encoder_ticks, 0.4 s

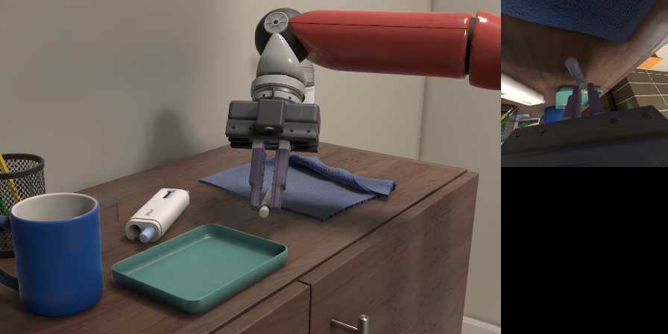R joints -7 4 8 86 36 97 -100, 398 221 42, -27 53 -80, -89 -46 0, 13. Torso joints 174. Camera -38 821 306, 58 -76 -29, -79 -61 1
1966,2095,2134,3027,2454,3153,907,13,174

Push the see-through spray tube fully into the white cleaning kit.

1908,2178,2176,2872,2491,3111,1018,0,174
